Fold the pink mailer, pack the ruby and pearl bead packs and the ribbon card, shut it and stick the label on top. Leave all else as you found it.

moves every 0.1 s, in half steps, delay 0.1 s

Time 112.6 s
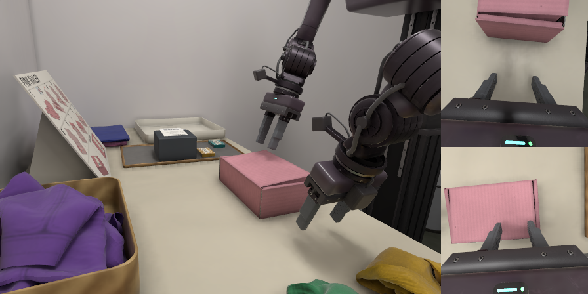C516 R528547425468594487462500592042e568485519 L544565365484592537592500539066e620467351

L494498521
L474498568
L456500608
L449498622
L456498603
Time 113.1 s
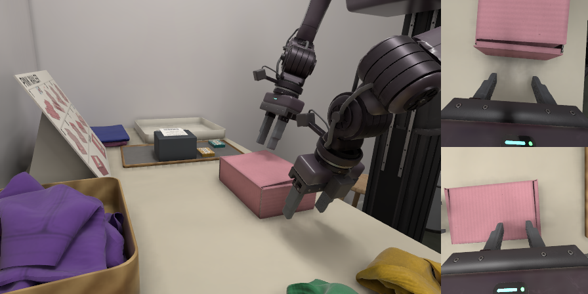C516 R528547425468594487462500592042e568485519 L539565378484591537592500539066e617470355

L478498556
hold
hold
hold
L502498501
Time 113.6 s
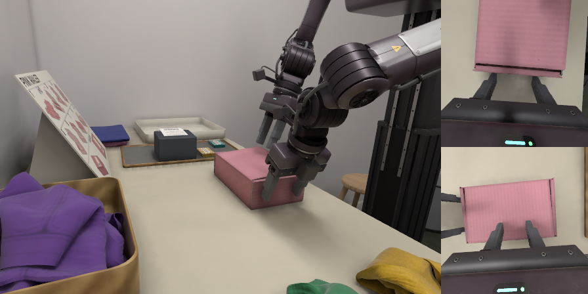C516 R528547425468594487462500592042e568485519 L533565391484592537592500539066e613473361

R501500503
R501518503
R501538503
R502538501
R502524501
